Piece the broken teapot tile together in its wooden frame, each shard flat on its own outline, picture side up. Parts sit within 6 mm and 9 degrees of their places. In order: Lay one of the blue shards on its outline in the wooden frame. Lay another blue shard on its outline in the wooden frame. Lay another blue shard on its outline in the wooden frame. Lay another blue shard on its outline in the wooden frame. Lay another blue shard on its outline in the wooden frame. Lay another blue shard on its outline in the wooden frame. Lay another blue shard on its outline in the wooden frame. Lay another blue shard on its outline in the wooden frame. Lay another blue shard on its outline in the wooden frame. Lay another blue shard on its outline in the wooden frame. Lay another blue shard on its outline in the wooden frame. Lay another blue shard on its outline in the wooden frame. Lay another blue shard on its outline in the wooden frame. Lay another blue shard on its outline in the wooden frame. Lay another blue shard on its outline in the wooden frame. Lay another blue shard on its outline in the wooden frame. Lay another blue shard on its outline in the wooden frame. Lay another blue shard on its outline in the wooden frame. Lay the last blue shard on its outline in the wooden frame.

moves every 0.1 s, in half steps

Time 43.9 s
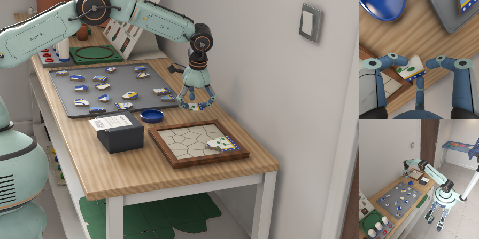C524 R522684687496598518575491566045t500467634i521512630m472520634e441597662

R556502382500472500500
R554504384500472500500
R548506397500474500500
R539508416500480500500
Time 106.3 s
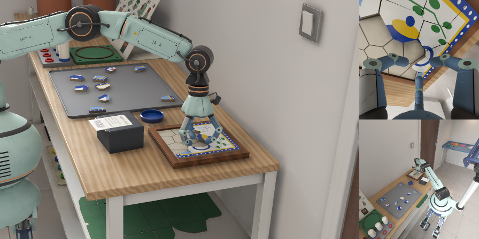C524 R521687629502599488533488406048t500468633i527516633m472516633e437604655

R476490602508484501500
R474496620508480501500
R471498625508480503500
R471500627510480503500
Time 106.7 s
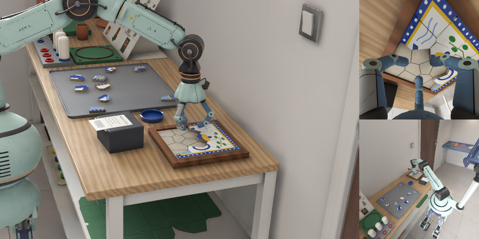C524 R515686653502600493545493411048t500468633i527516633m472516633e432594668

R471500627510480501500
R471500627510480499500
R471500625510480499500
R473500624510480501500
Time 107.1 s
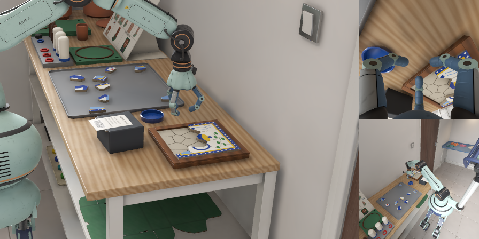C524 R510686678503600499557498418048t500468633i527516633m472516633e427588681

R473500626510480501500
R471502625510480499500
R471506623510480497500
R474510618510482499500
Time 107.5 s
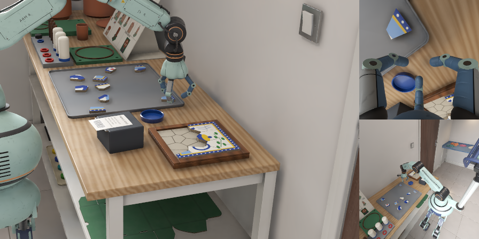C524 R503687709503600507570503429048t500468633i527516633m472516633e423586693

R477518596508484499500
R484526573506488499500
R490524547504492499500
R495520524
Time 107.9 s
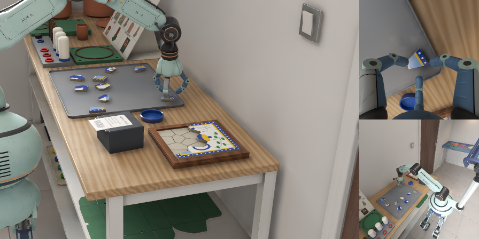C524 R499691725502599511576506436048t500468633i527516633m472516633e422589701

R499518510502498500500
R500518502
R500514500
R500510500
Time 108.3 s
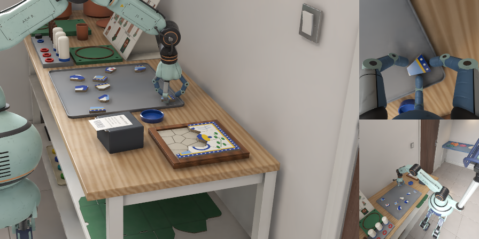C524 R499695727502599512577506437048t500468633i527516633m472516633e423591701

hold
hold
hold
Rt500511500i490494500m510494499
hold
